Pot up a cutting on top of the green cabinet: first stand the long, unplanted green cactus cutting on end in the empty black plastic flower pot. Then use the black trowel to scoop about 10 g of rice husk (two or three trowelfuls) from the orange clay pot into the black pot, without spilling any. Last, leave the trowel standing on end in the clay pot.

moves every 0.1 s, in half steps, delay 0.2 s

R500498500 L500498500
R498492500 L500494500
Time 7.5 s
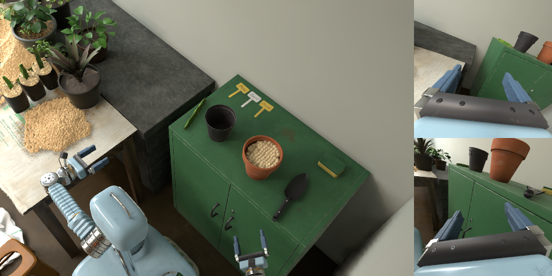C557 R556870383492507599590458510094e487872294 L403871471574507567567480429094e414866373

R498482500e500484500 L500482500e500484500
R498466502e500466500 L498468502e500466500
R500450502e500454500 L498452502e500452500
R500440502e500452502 L498442502e500452500
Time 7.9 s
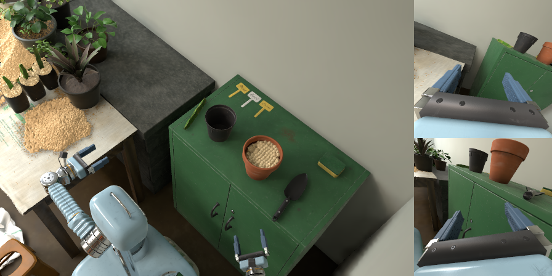C557 R556868383492507599590458510094e487871294 L403869471574507567567480428094e414866373

R500442500e500452502 L500442500e500454500
R498448500e500454500 L500448500e500454500
R498450500e500454500 L500450500e500454500
R498452500e500454500 L498454500e500454500
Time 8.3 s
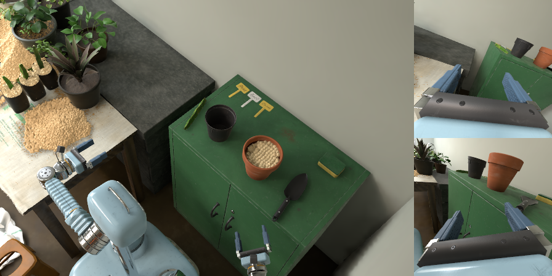C557 R556858383492507599590458510094e487862294 L403858471574507567567480428094e414857374

R500454500e500454500 L498456500e500454500
R500454500e500454500 L498454502e500454500
R500454502e500454500 L500454502e500454500
R498462502e500456498 L500464502e500454500
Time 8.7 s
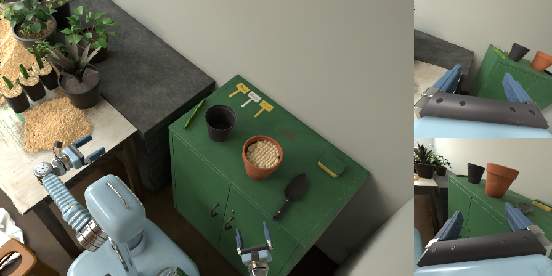C557 R556849383492507599590458510094e487853294 L403849471574507567567480428094e414848374

R498478502e500470498 L500480500e500468498
hold
hold
R500496500
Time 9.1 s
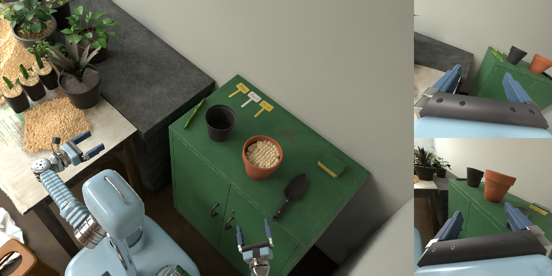C557 R556843383492507599590458510094e487845294 L403844471574507567567480428094e414839374

hold
hold
Le506496507
Le524486526
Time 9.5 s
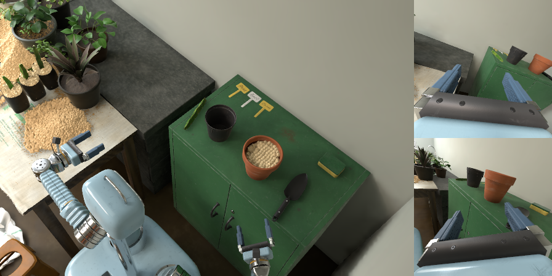C557 R556843383492507599590458510094e487845294 L403844471574507567567480428094e414839373

Le540476545
Le547472557
Le548472561
Le544476564
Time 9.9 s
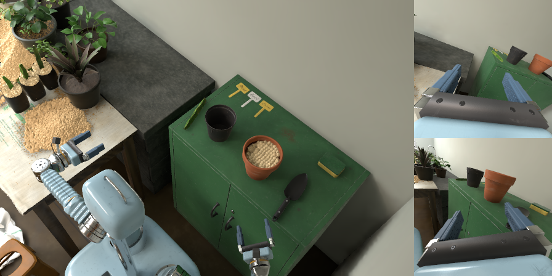C557 R556843383492507599590458510094e487845294 L403844471574507567567480429094e418837377

L500498502500500500466e539480559
L522500510493500508500e536496527
L548502516487500517500e553504511
L579504524478500529500e574516501
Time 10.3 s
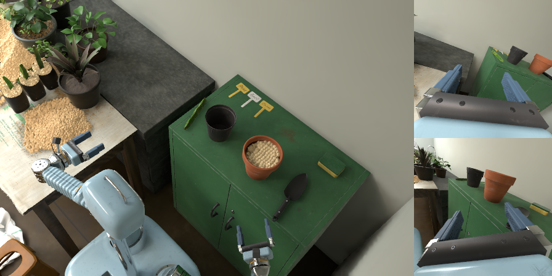C557 R556843383492507599590458510094e487845294 L403844471573508567567480429083e427832389

L596506529473498536500e578522490
L607506532470496541500e571528479
L609504530472496541500e571528487
L609504530475496538500e572528503
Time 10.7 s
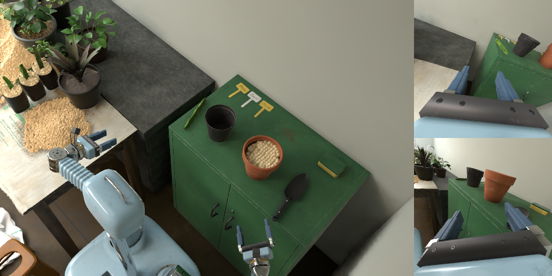C557 R556843383492507599590458510094e487845294 L419845476569532565571483432060e439835390

L609502532478494533500e574530513
L607500532485494526500e570530514
L609498534490492521500e568534514
L610496536497490513500e566538511
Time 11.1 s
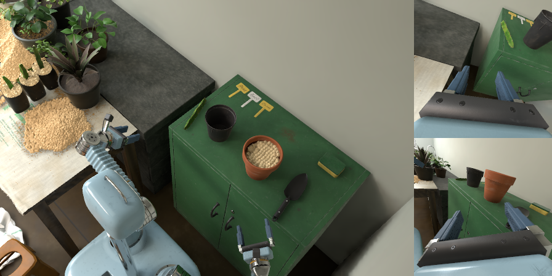C557 R556843383492507599590458510094e487845294 L440846482556558559577491437060e453840390

L610494536502490508500e563542509
L610490536509488502500e562546505
L612490537514488497500e564550501
L612488537517486494500e549548492
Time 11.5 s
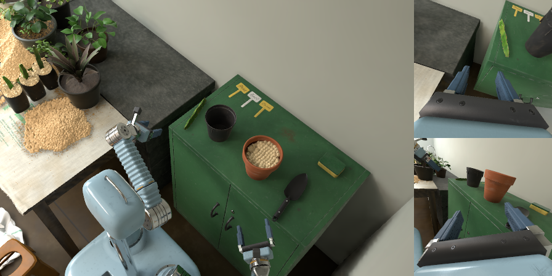C557 R556843383492507599590458510094e487845294 L462846489546564561581496442060e466847393

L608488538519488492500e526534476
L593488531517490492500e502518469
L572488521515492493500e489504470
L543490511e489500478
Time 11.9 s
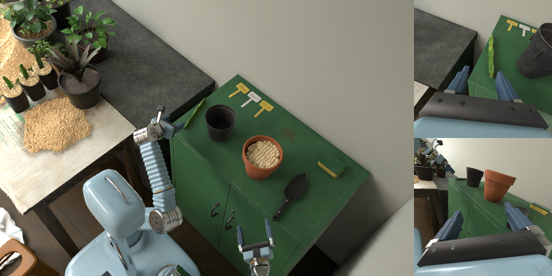C557 R556843383492507599590458510094e487845294 L484845497542557571586500449060e476856392

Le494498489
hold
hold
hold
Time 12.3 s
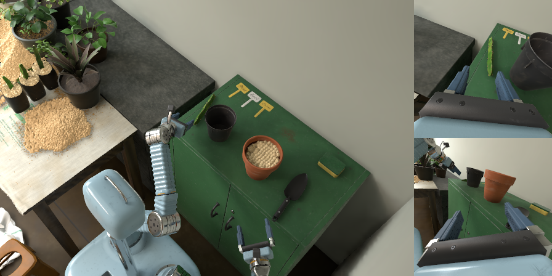C557 R556843383492507599590458510094e487845294 L491844499541552575588500452060e475856388

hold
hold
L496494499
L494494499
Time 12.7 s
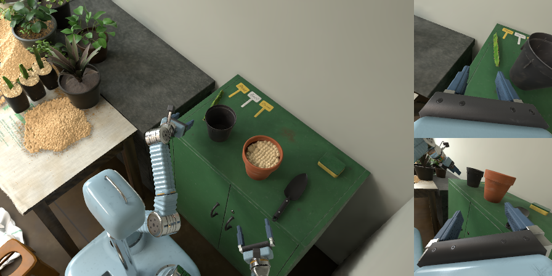C557 R556843383492507599590458510094e487845294 L491844499541552575588500452060e474856388

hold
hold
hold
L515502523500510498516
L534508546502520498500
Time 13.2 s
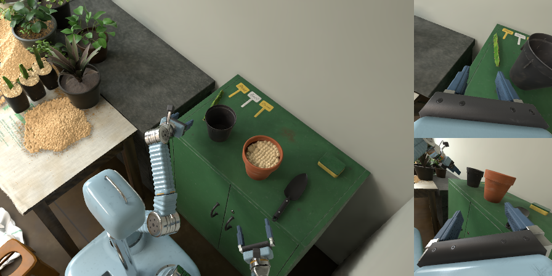C557 R556843383492507599590458510094e487845294 L491844499541552575588500452060e474856388

L551516567502528498500
L560522571502530500500e492470567
L559526567502522500500e506484564
L553530556e517500550
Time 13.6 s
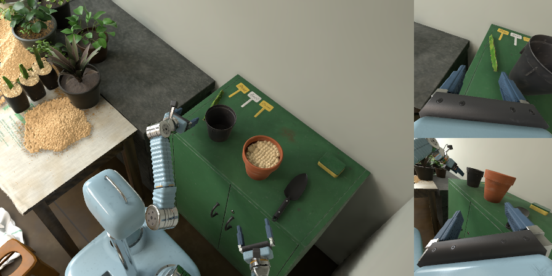C557 R556843383492507599590458510094e487845294 L497846506549552570582500443076e472851394

L544532544502504498500e520508535
L534532536
L522528528
L512522520
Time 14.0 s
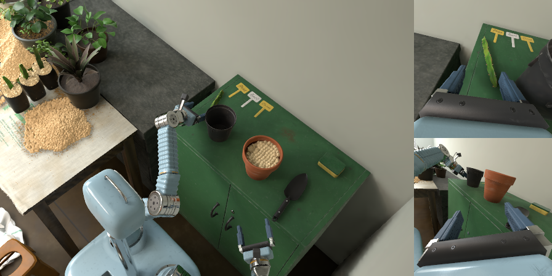C557 R556843383492507599590458510094e487844294 L508852517556551565576500435076e474850405

L504512511
hold
hold
hold
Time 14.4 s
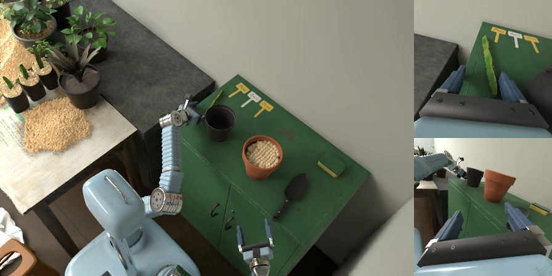C557 R556843383492507599590458510094e487844294 L511856521557550565576500435075e476851407

L506504509
L509502514
L509502514
hold
L503502505
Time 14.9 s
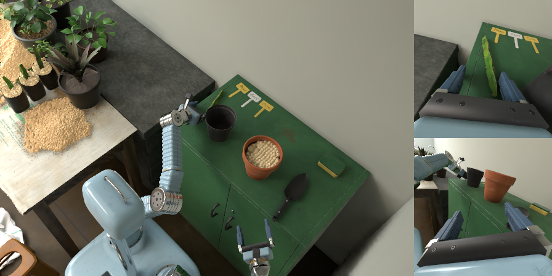C557 R556843383492507599590458510094e487844294 L512856522556551565576500435076e476851408

hold
hold
L501502504500500500460
L501502504500500500460
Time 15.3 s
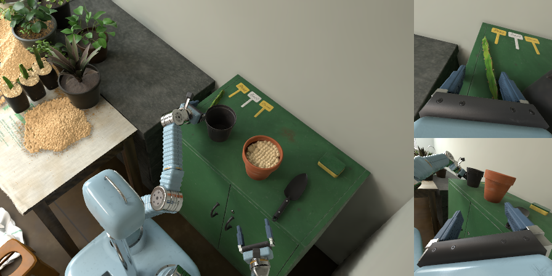C557 R556843383492507599590458510094e487844294 L512856523556551565576500435076e476851409

L500502502500500500460
L497502503500500500460
L498502500500500500460
L498502500498500500471
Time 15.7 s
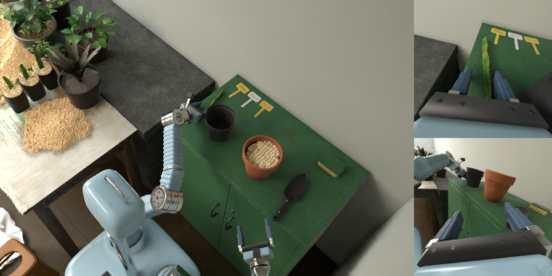C557 R556843383492507599590458510094e487844294 L513856523556550565576500435043e476851409

hold
hold
L495494503502500500500
L490476508503500497500
L481452508510504498500e488488509
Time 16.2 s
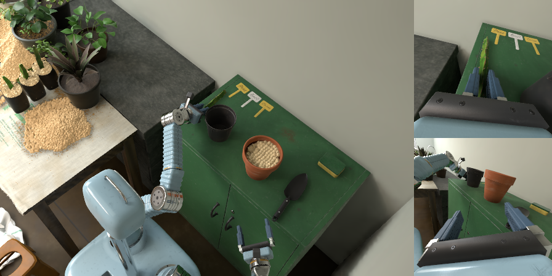C557 R556843383492507599590458510094e487844294 L513856523557551565576500435020e476851409

L476432503517510503500e479482509
L477438499518512506500e481482506
L487462499511508504500
hold
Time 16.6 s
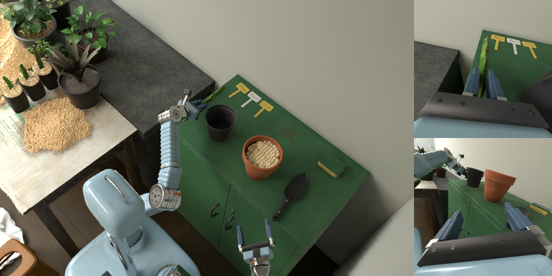C557 R556843384492507599590458510094e487845294 L510849524558547566574504433020e474849411

hold
hold
L494488493509508506500
L492476483520518516500
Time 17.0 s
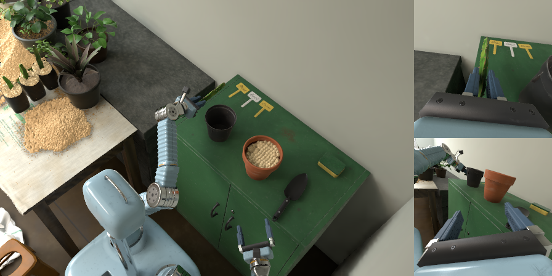C557 R556843383492507599590458510094e487845294 L509844524560545567571509430020e472847411

L491460475530528526500
L490452471535534531500
L493444469538538535500e471480500
L493436469538538535500e472480504
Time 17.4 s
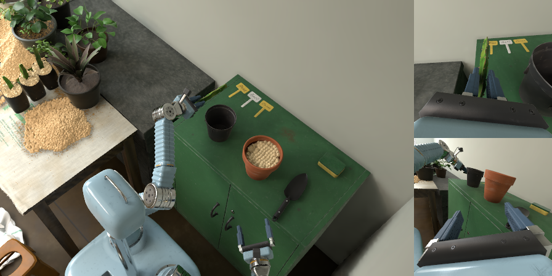C557 R556843383492507599590458510094e487844294 L508840521563543565559527424020e470845409

L495432466540538534500e469480507
L492428463540538534500e465476508
L489424457542538536500e461476508
L487424458542538534500e462476512
